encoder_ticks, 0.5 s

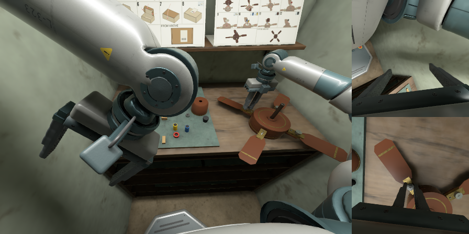R joints 74 68 -69 94 -96 95 32, 576 -517 72, 0 1 -100, -12 -99 -1, 23. L joints 130 4 -96 136 -40 102 -79, 277 146 290, 2 71 -70, 30 67 68, 128. Torso joints 710. Base. Camera 134 -19 555, 67 -13 -73, -19 -98 0
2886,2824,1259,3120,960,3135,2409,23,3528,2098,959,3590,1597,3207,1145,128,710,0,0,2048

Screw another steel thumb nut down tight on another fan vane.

2871,2823,1276,3126,952,3138,3206,0,3527,2098,958,3592,1596,3206,1146,128,711,0,0,2048
